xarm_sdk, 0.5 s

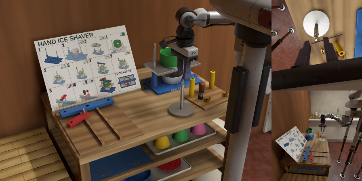R 575 35 169, 0 0 -100, 100 4 0, 30. Camera -430 697 740, 80 -36 -47, -43 -90 -2
arm.set_servo_cartesian([575.1, 34.8, 169.0, 179.8, -0.1, 92.2])
arm.set_gripper_position(230)

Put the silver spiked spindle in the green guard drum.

arm.set_servo_cartesian([574.2, 35.6, 138.2, 179.9, -0.2, 92.2])
